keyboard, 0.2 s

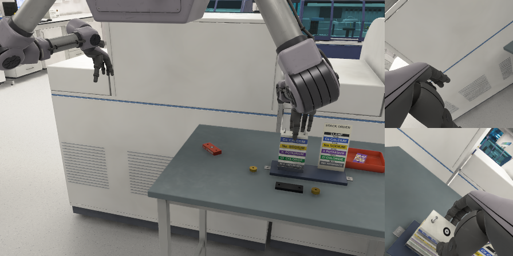R 356 475 1098, -2 100 0, 23 0 97, 38, tips 15 20 124, 23 73 126, 5 73 126, -13 72 122, -32 67 110. L -372 339 1390, 0 100 0, -27 0 -96, 96, tips 15 12 123, 26 -105 124, 5 -106 125, -16 -106 122, -40 -102 103. Base. Camera 628, 0 38 92, 100 1 0

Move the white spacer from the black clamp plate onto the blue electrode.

R> f2 s1 x15 thumb 0 -1 0
